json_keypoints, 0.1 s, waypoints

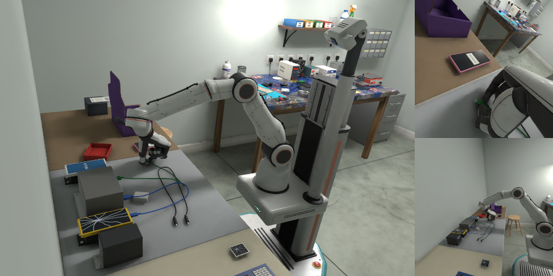R 596 -183 1, 12 -4 -99, -80 -60 -7, 0, tips 25 52 154, 26 81 156, 9 62 92, -14 59 81, -31 59 74. Base. Camera 868 1001 727, -38 -82 -44, -92 38 8
{"arm": {"points": [581.6, -178.4, 119.7, 603.5, -176.9, 1.3, 587.5, -188.9, -0.1], "thumb": [24.6, 51.8, 154.2], "index": [25.8, 81.0, 155.5], "middle": [9.3, 61.8, 91.8], "ring": [-14.3, 58.7, 81.4], "little": [-30.7, 58.7, 73.8]}, "base": [0.0, 0.0, 0.000]}

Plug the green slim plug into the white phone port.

{"arm": {"points": [582.3, -178.2, 123.2, 603.7, -176.6, 4.7, 587.8, -188.6, 3.3], "thumb": [25.5, 56.7, 152.1], "index": [26.7, 77.1, 154.0], "middle": [9.3, 62.3, 90.2], "ring": [-14.4, 59.9, 80.2], "little": [-30.4, 59.1, 72.8]}, "base": [0.4, -0.1, 0.000]}
